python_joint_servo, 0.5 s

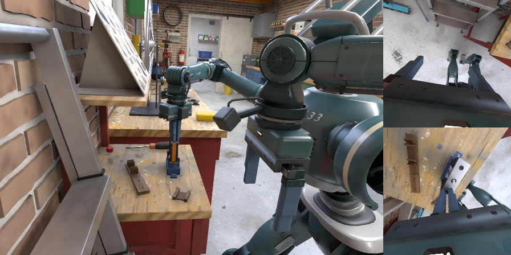R joints 118 49 -108 109 -71 88 -73, 426 -209 143, 0 0 -100, -77 -64 0, 7. L joints -11 126 35 123 -50 86 -133, 320 266 227, 0 0 -100, 0 -100 0, 110. Torso joints 302. Base. Camera 491 575 444, -15 -94 -32, -99 13 6
right.servo_j([2.065, 0.851, -1.885, 1.897, -1.247, 1.533, -1.279])
right.gripper.move(0.007)
left.servo_j([-0.194, 2.197, 0.611, 2.149, -0.868, 1.506, -2.330])
left.gripper.move(0.110)
torso.move(0.302)
base.move(0.000, 0.000, 0.000)

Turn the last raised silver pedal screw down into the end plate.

right.servo_j([2.154, 0.827, -2.002, 1.899, -1.202, 1.467, -0.157])
right.gripper.move(0.000)
left.servo_j([-0.194, 2.196, 0.609, 2.151, -0.870, 1.504, -2.329])
torso.move(0.303)
